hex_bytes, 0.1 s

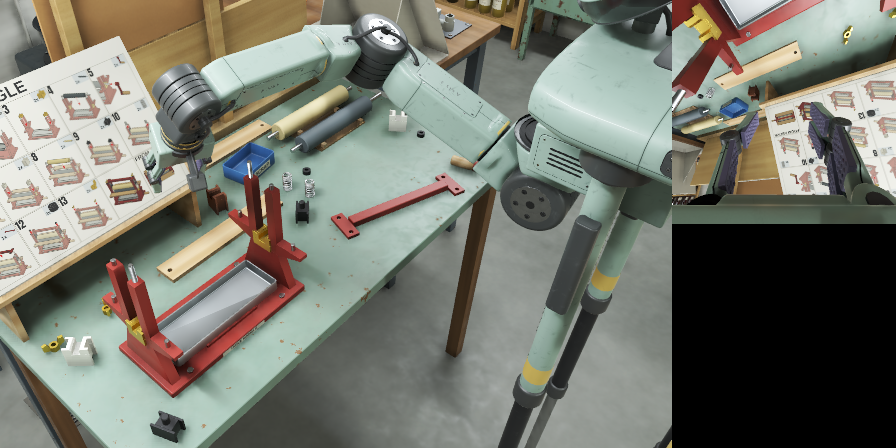R -262 655 848, -27 85 46, -89 -5 -45, 65. Base. Camera 928, 0 67 74, 100 0 0

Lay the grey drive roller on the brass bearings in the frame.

75274B8C0836846876764800800800
